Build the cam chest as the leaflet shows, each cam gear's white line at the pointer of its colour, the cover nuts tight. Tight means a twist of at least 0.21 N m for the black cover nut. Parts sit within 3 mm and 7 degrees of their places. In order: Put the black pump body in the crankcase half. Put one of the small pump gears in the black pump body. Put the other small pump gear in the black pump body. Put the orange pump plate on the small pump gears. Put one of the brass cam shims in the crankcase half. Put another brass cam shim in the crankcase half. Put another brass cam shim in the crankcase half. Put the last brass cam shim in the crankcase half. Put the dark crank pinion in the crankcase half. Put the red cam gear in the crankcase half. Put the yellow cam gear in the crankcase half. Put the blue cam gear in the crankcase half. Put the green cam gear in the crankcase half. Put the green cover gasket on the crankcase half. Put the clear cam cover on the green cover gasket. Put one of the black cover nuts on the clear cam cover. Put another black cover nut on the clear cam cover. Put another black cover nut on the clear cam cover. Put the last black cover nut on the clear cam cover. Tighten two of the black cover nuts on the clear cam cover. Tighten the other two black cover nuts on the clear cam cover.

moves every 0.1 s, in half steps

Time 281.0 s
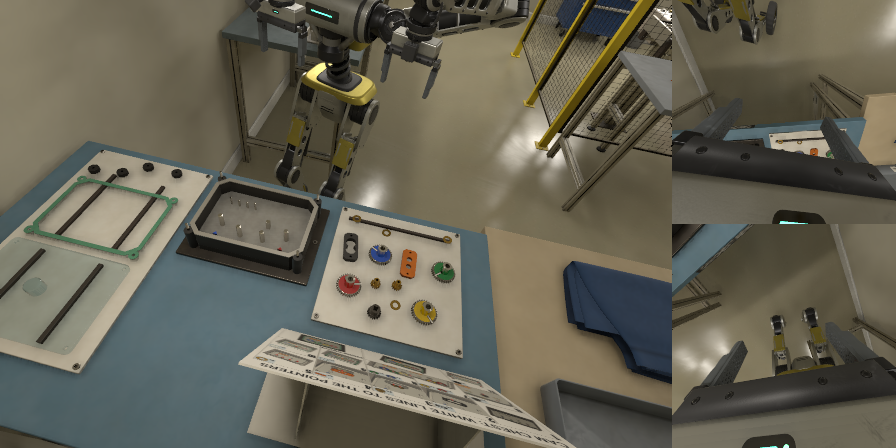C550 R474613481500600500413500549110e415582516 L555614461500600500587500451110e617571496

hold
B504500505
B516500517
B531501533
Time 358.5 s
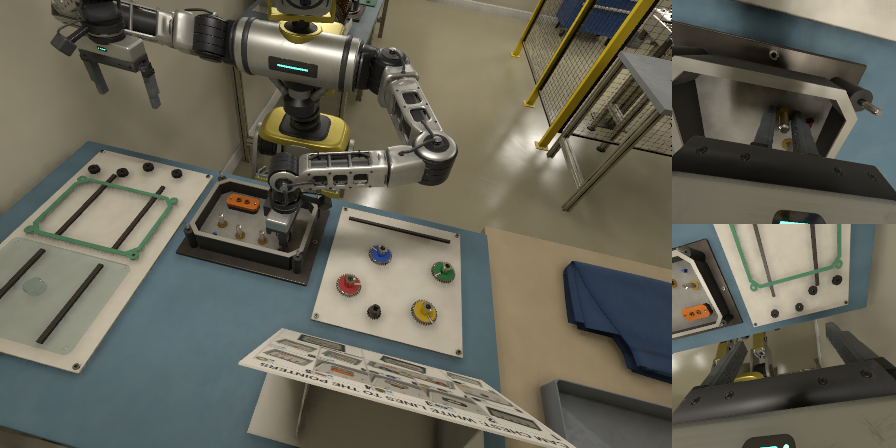C550 R399615418495600501402495520110e358590467 L488671372500600500477500403022e559607382

hold
hold
hold
L500498500
L500482500
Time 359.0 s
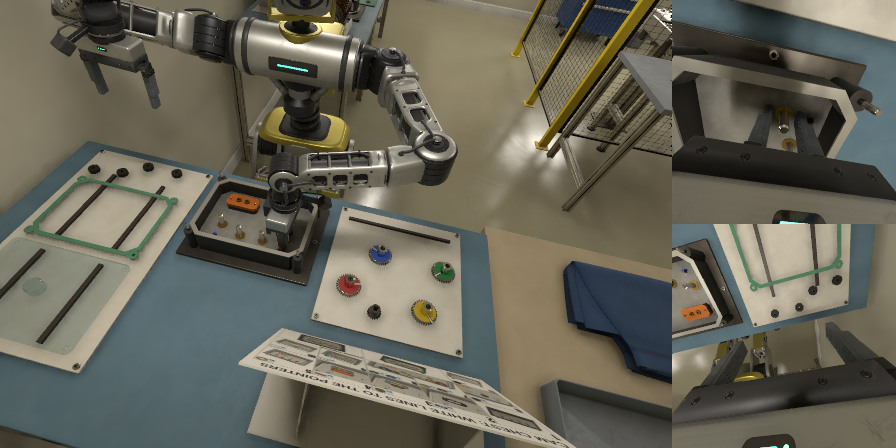C550 R399615418495600501402495520110e358590467 L488670372500600500477500403031e559607382

L501458497
L511430489
L528416479e526452507
L560438454500502500500
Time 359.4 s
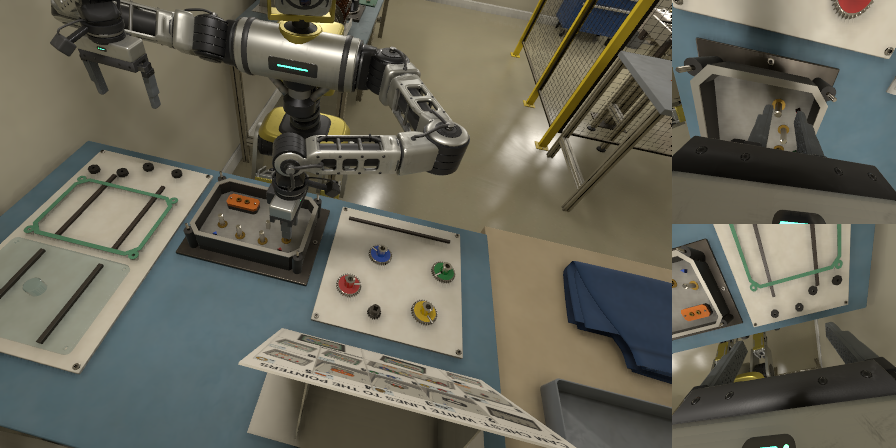C550 R399615418495600501402495520110e358590467 L492656369500600500477500403031e562600382

L588470433500502500505
L601492422502502499500
L604498418
L604500418499502498500e544498522
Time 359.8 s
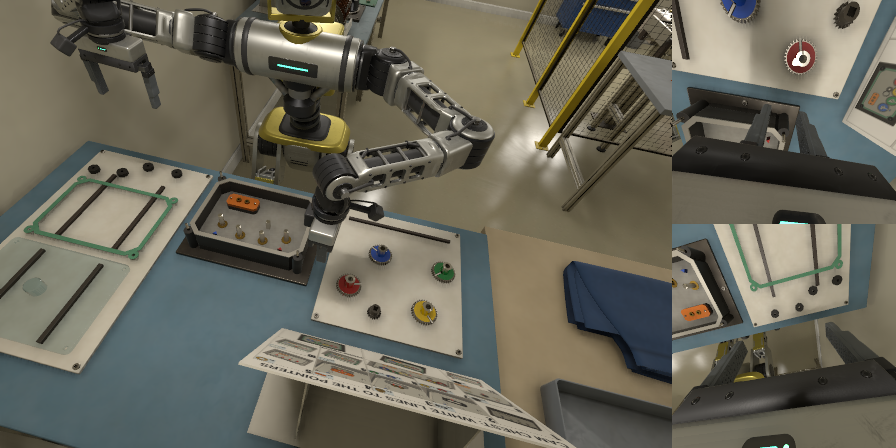C550 R399615418495600501402495520110e358590467 L513653352500600501475501403036e574599387

L605502420497504499500e537498520
L601506422e527502515
L596514426500502500503e517506511
L579532438
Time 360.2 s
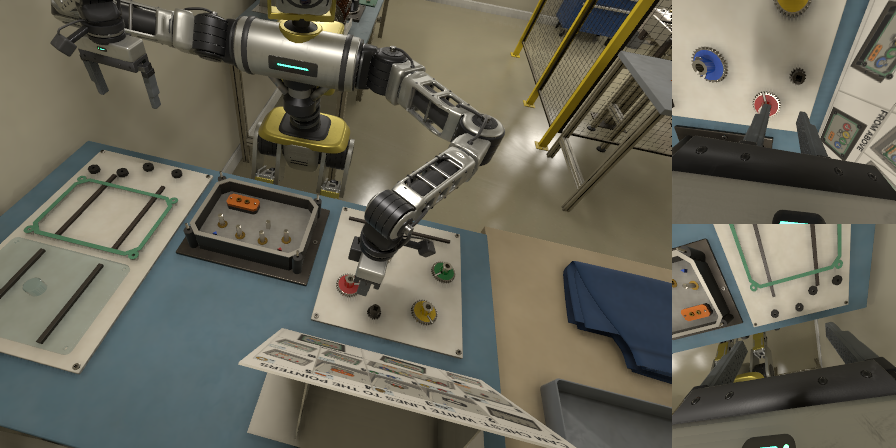C550 R399615418495600501402495520110e358590467 L534655335500600500473500404039e580599391

L560552454499502498497
L533552475
L511540489
L501524497498500501500
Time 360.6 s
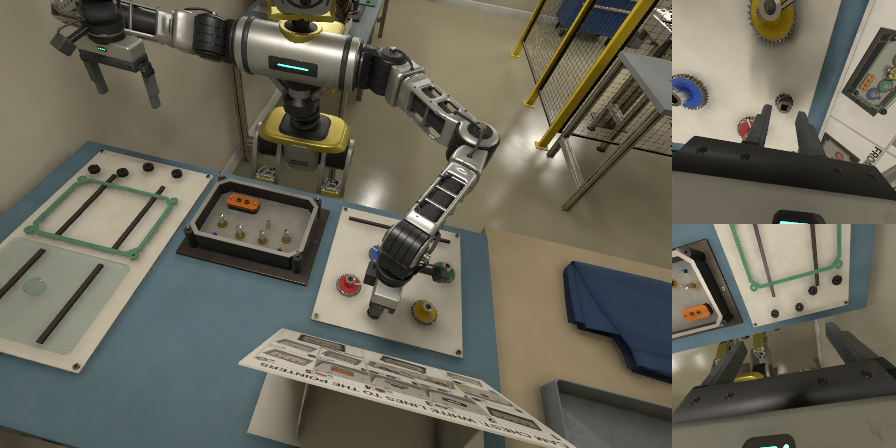C550 R399615418495600501402495520110e358590467 L541665331500600500472500404034e580604390

L500512500
hold
hold
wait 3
L500504500500512500500
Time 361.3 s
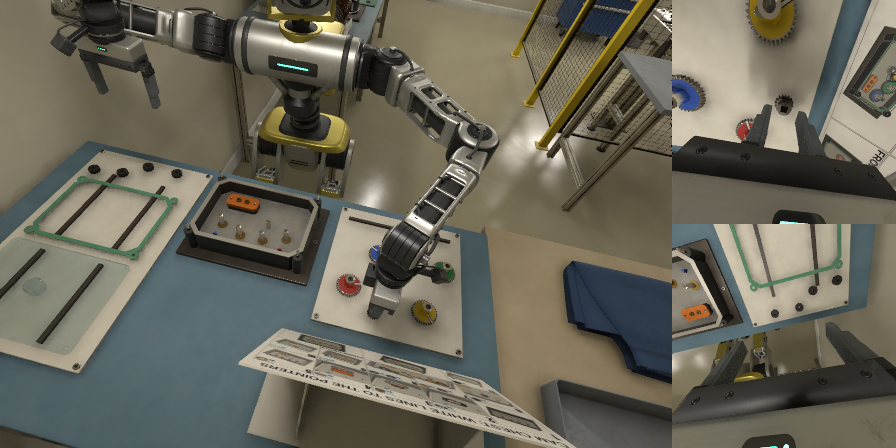C550 R399615418495600501402495520110e358590467 L541666331500600500472500404034e580604391

L500506500500528500500
L498510501500544500500
L498514501500550500500
L500524500500538500500
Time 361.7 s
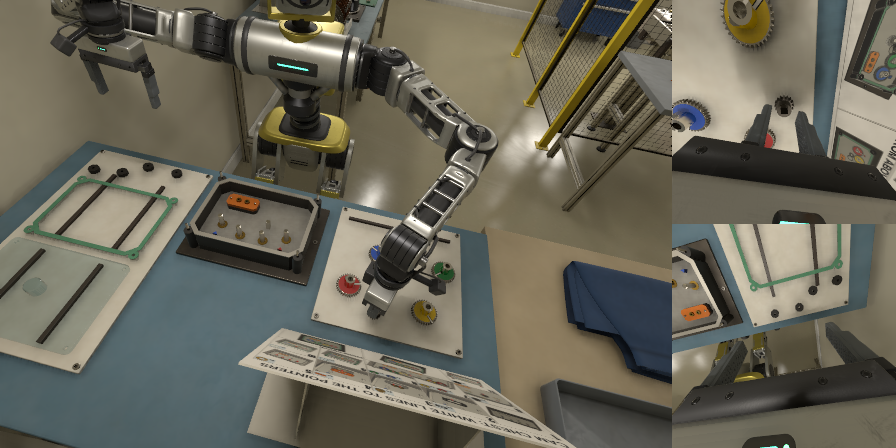C550 R399615418495600501402495520110e358590467 L540668331500600500447500415034e580606391

L499530498500518500500
L500524500
L500512500500500500479
hold
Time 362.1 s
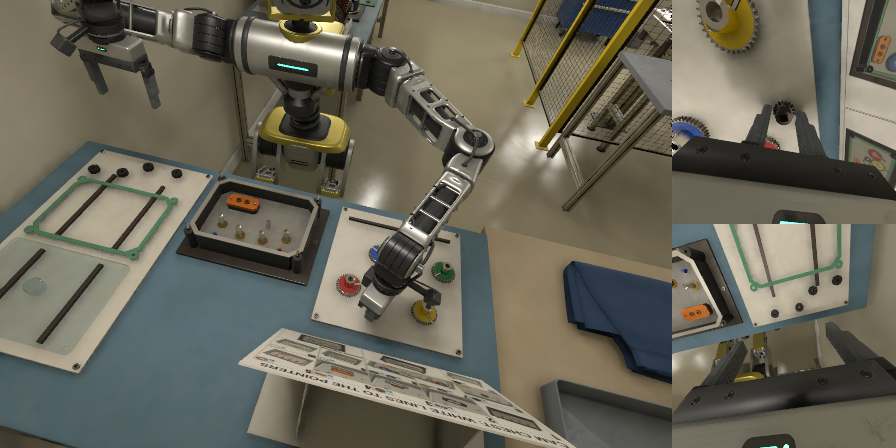C550 R399615418495600501402495520110e358590467 L540673331500600500440500420023e580608390

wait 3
L500500500500500500492
hold
hold
L500480500e503486501
L496456501e505472502
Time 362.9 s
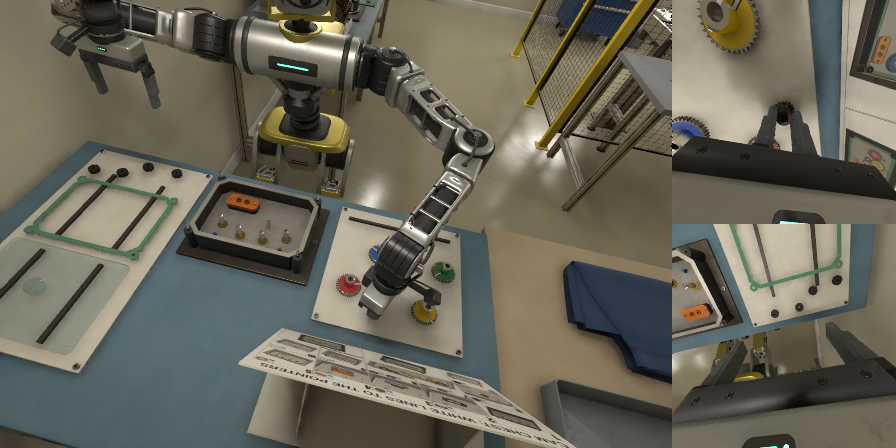C550 R399615418495600501402495520110e358590467 L540672331500600500440500420020e580607390

L488426509
L475412520
L448416539
L422438559500498500500
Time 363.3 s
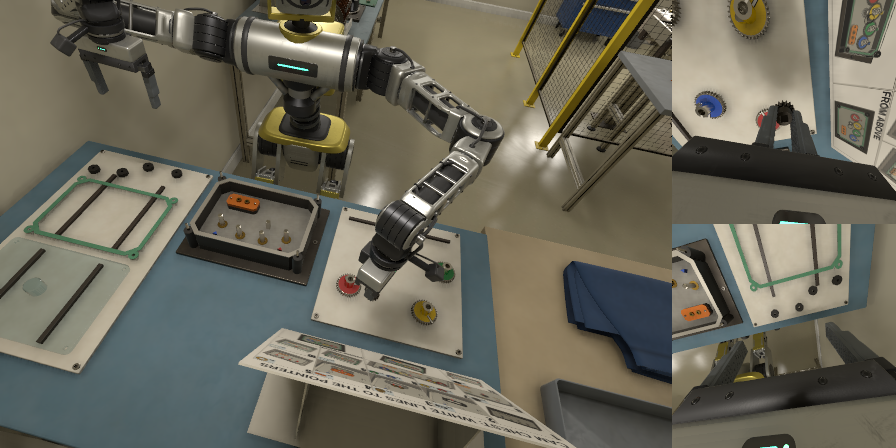C550 R399615418495600501402495520110e358590467 L535655335500600500440500420020e581600391

L405464572
L399486578502498499500e473488485
L397498579e463490480
L397500579501496502500e456492478
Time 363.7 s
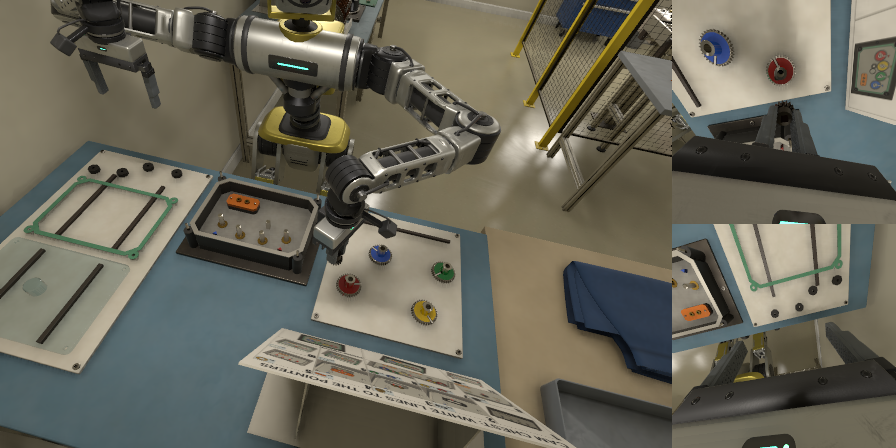C550 R399615418495600501402495520110e358589467 L514650351501600500441500419020e575597388

L397502579
L397500579
L397502577502498499500
L400506576
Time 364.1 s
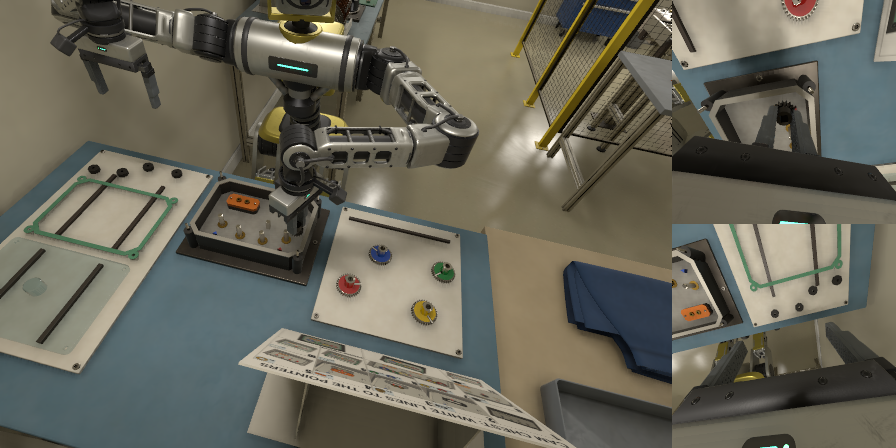C550 R399615418495600501402495520110e358590467 L492650368500600500443500418020e562596383

L412520567501498502500
L431534554501498502500
L459538533e459512494
L482532513
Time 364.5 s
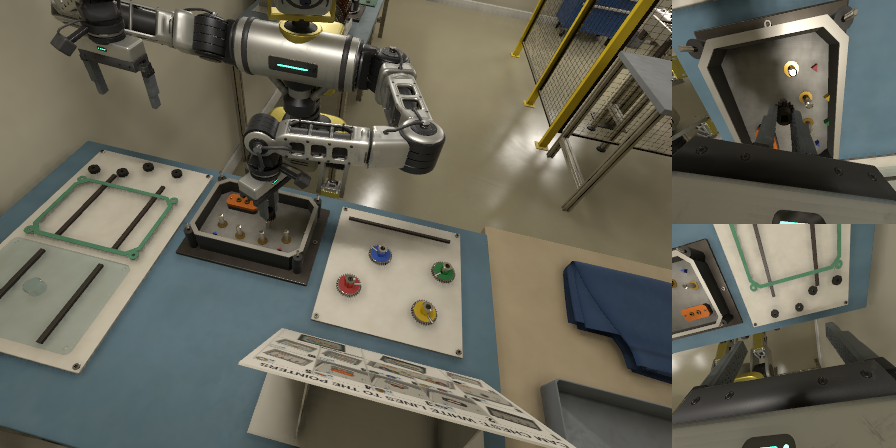C550 R399615418495600501402495520110e358590467 L477656380500600500444500417020e549599380

L495522504
L500512500
hold
hold
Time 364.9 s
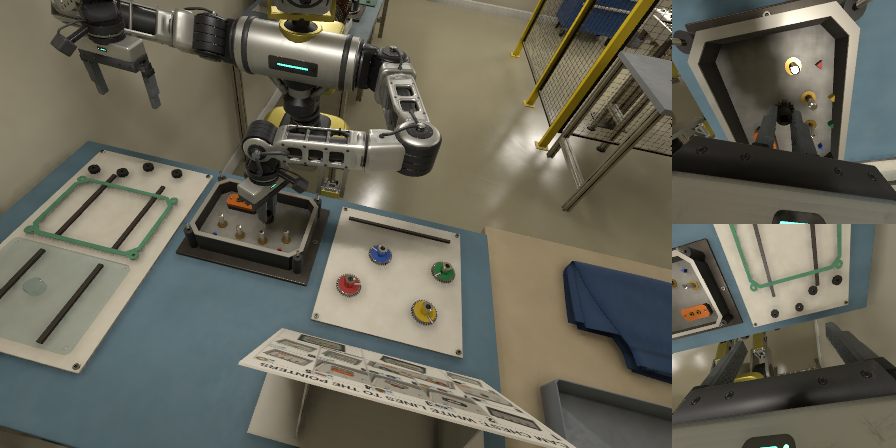C550 R399615418495600501402495520110e358590467 L476660380500600500444500417020e548600380

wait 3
L500508500
L500516500
L501524502
L500526500
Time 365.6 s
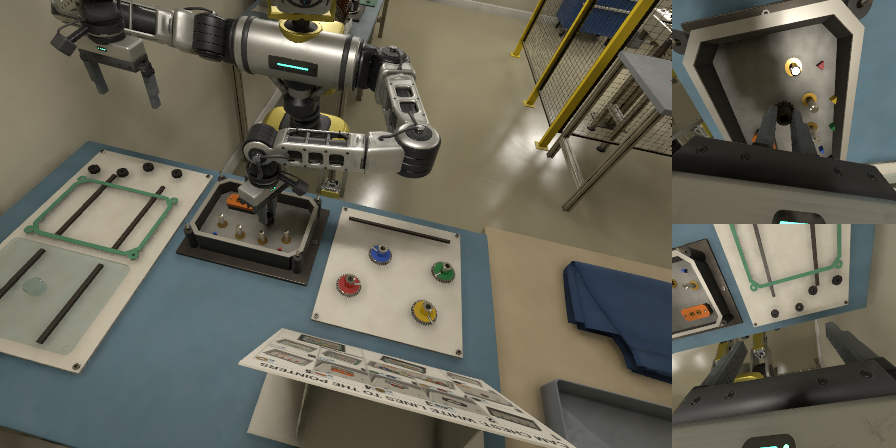C550 R399615418495600501402495520110e358590467 L476661380500600500444500417020e548601380

L501536502
L501544502
L501546502
hold
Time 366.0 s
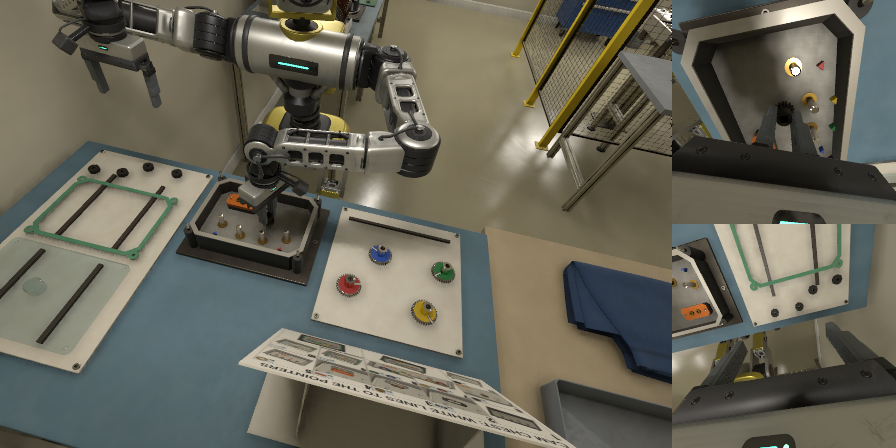C550 R399615419495600501402495520110e358590467 L476662380500600500444499417020e548602380

hold
hold
L500540500
L500536500
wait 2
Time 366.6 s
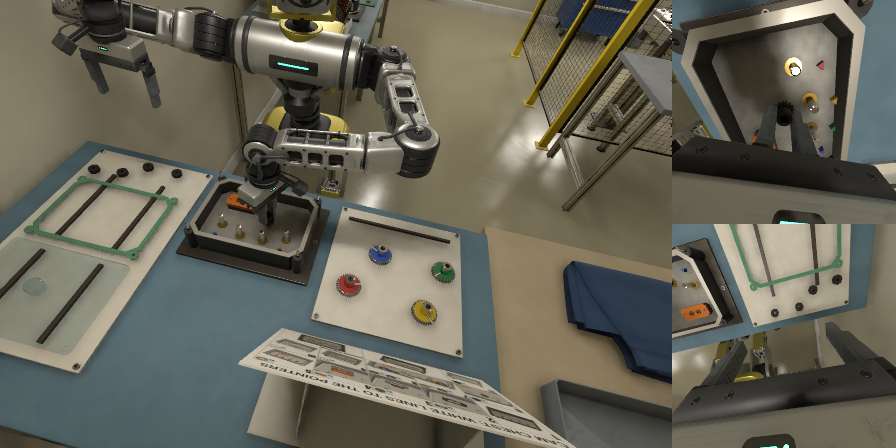C550 R399615418495600501402495520110e358590467 L476662380500600500444500417020e548602380

hold
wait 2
L503540501500494500500
L503544501500488500500
L503554503
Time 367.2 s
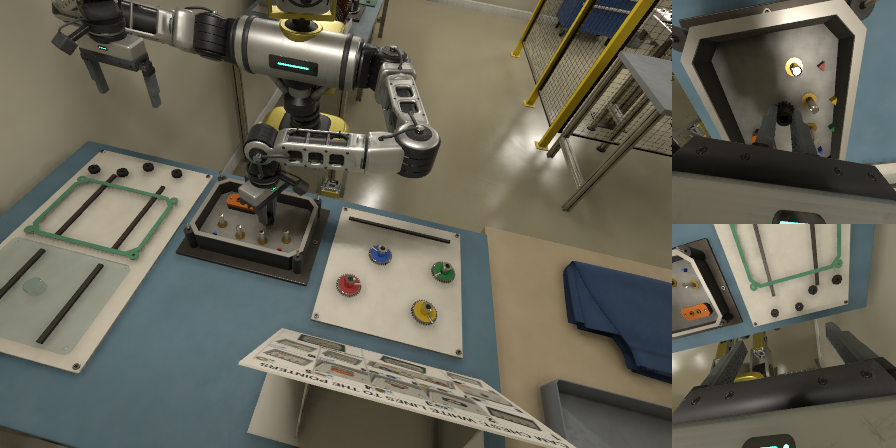C550 R399615419495600501402495520110e358590467 L476662380499600499447499415020e548602380

L503566503
L503578503
L498502494502500499500
hold
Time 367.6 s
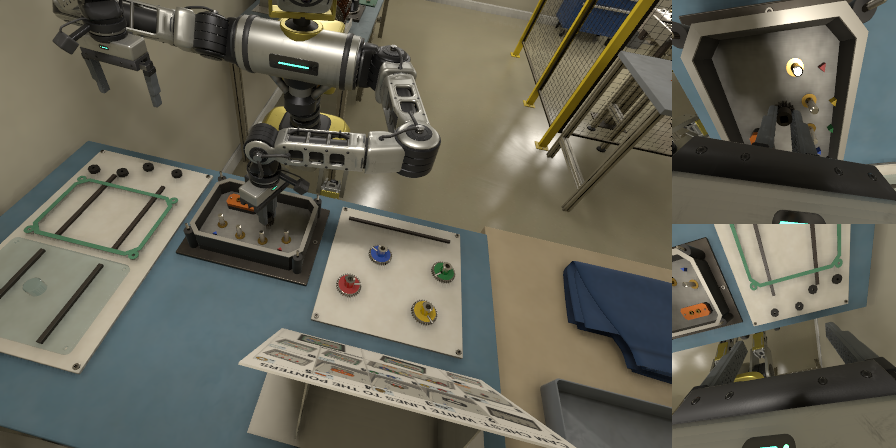C550 R399615419495600501402495520110e358590467 L476662380500600500448500415020e548602380

hold
hold
L501504502
L500502500500500500500
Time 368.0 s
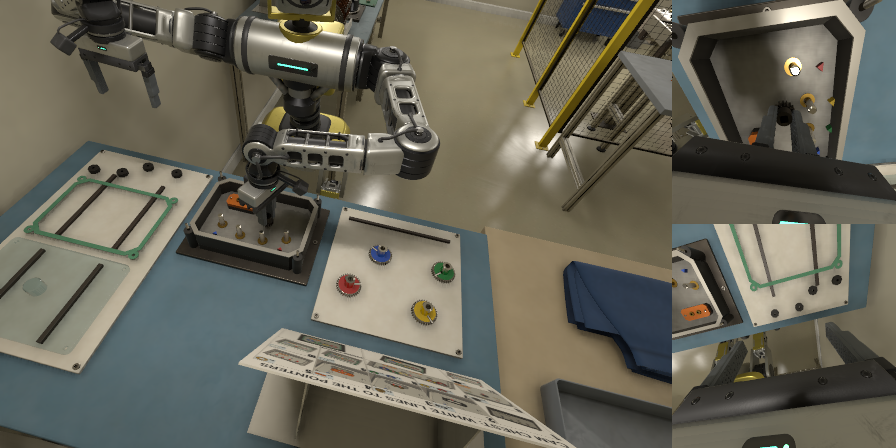C550 R399614418495600501402495520110e358590467 L476662379499600499448499415020e548602380

L500498500
L500496500
L500494500
hold
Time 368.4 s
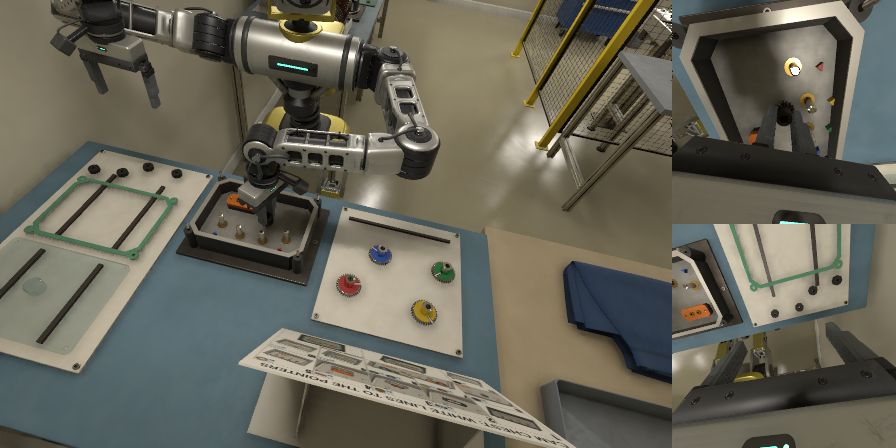C550 R399615418495600501402495520110e358590467 L476661379499600499448499415020e548602380

hold
hold
hold
L503500501502506499500
L503502503502512499500
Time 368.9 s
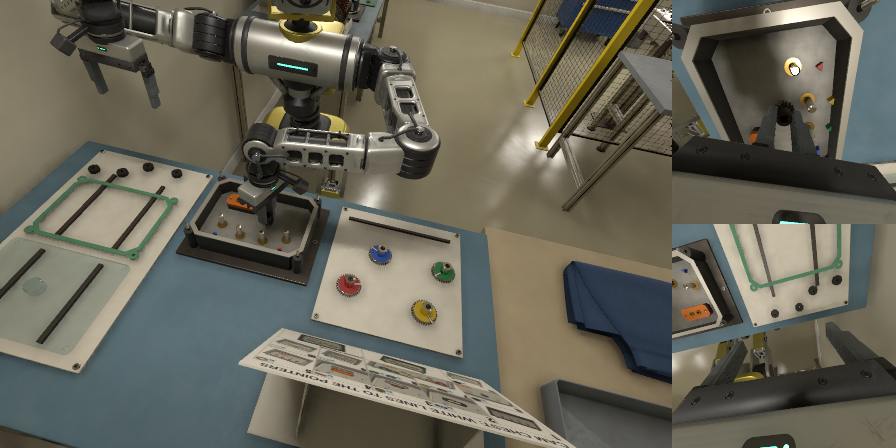C550 R399615418495600501402495520110e358590467 L476661380500600500446500416020e548602380

L504504505502512499500
L503508503499510498500
L503518501
L501526502500502500500
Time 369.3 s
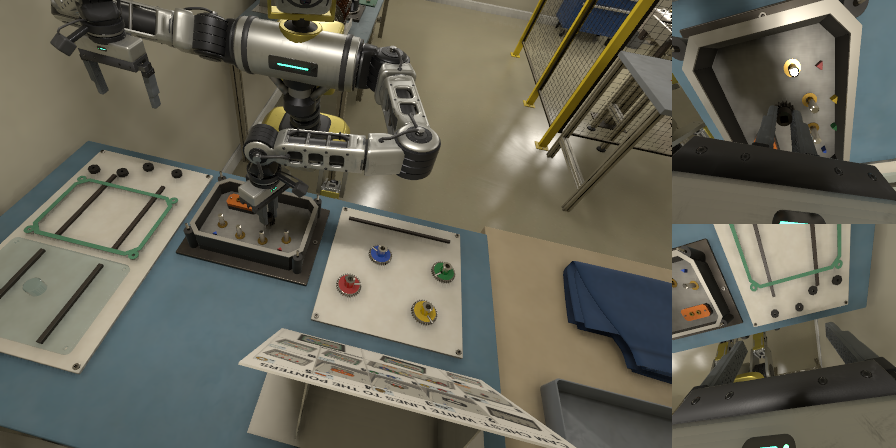C550 R399615418495600501402495520110e358590467 L476662380500600500441500419020e548602380

L501536502
L501546502
L501548502
hold
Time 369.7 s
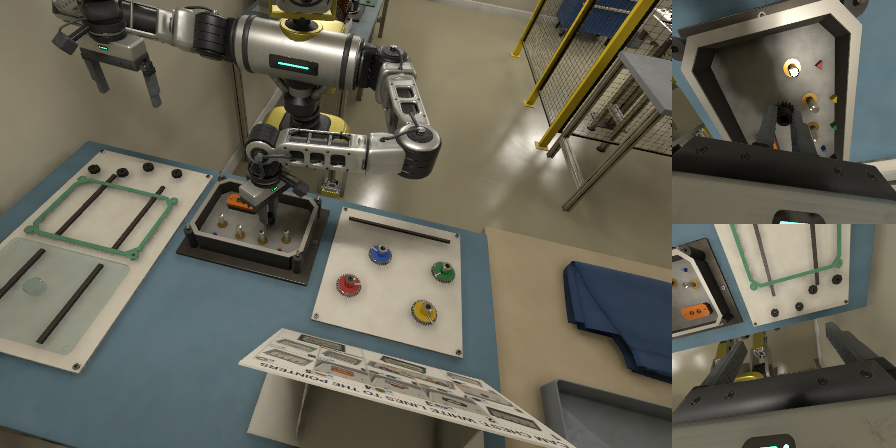C550 R399615419495600501402495520110e358590467 L476662380499600499441499420020e549603380

hold
hold
L501542502503500497500
L501538502505500496500
hold
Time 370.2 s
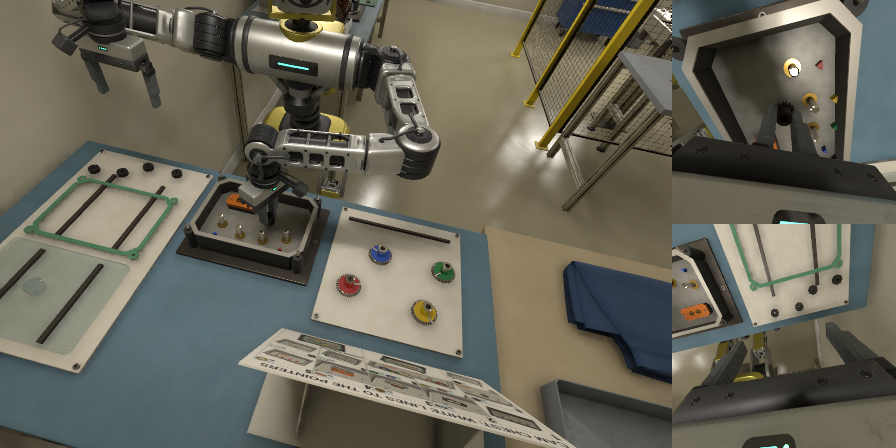C550 R399615418495600501402495520110e358590467 L476662380500600500441500420020e548603380

hold
hold
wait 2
L501538502501492497500
L501538502501484497500
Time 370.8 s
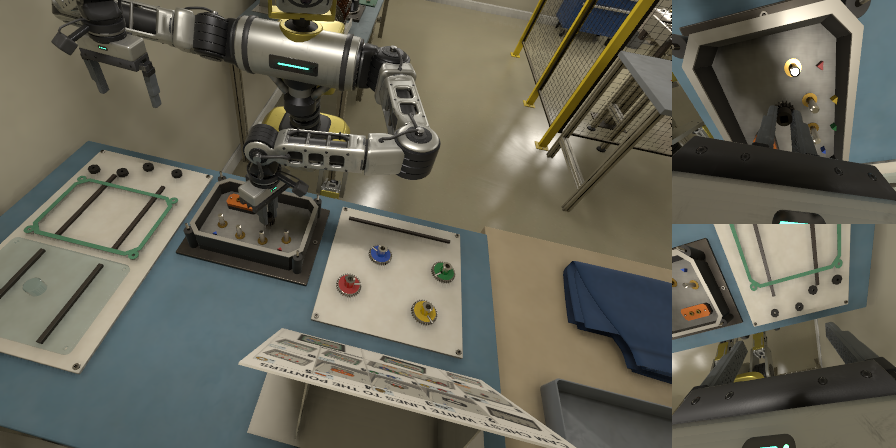C550 R399615418495600501402495520110e358590467 L476662380500600500443500418020e548603380

L501540502504482499500
L501544502504482499500
L501554502503486497500
L501566502e492526501
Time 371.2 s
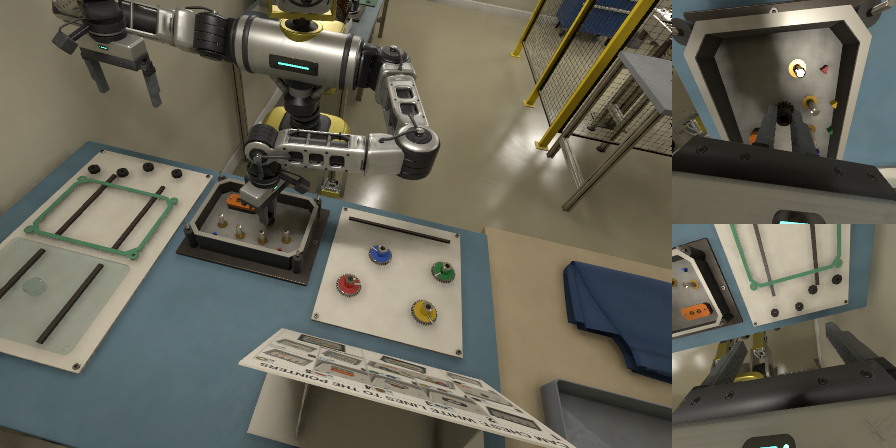C550 R399614419495600501402495520110e358590467 L476662380500600500451500413020e548603380

L501578502e496532501
L498504494502500499500
hold
L496504495500500500500
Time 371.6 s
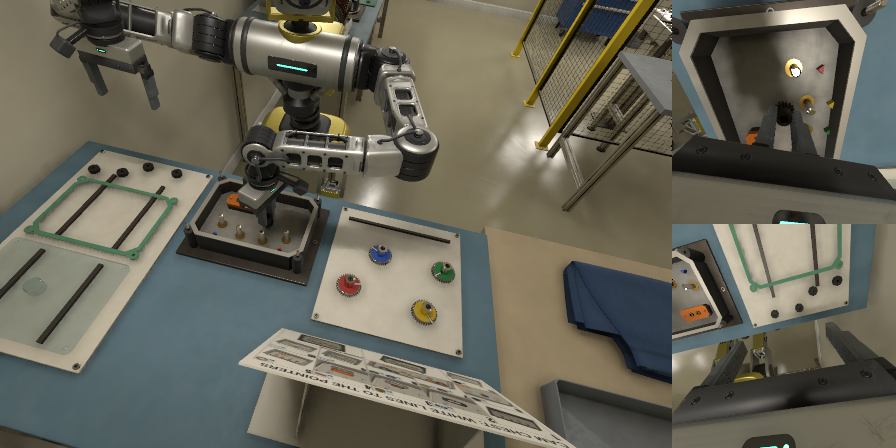C550 R398615418495600501402495520110e358590467 L476662379500600500451501413020e548603380

hold
L501504502
hold
L500500500
L500496500
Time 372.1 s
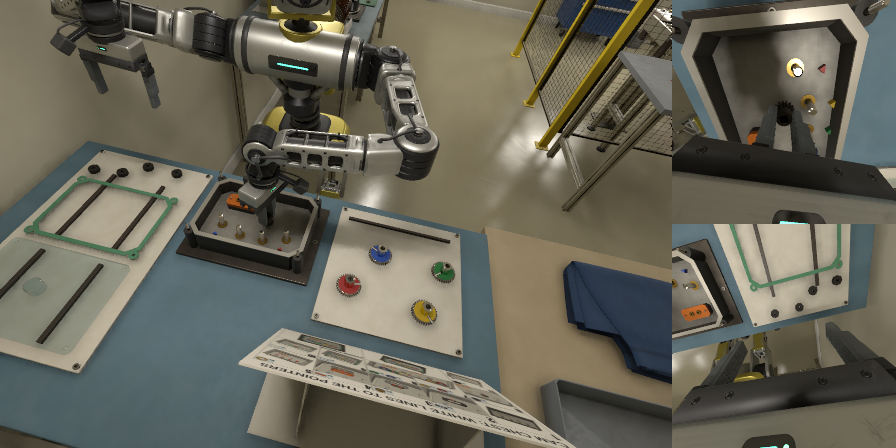C550 R399615418495600501402495520110e358590467 L476662380500600500451500413020e548603380

hold
L500496500
hold
hold
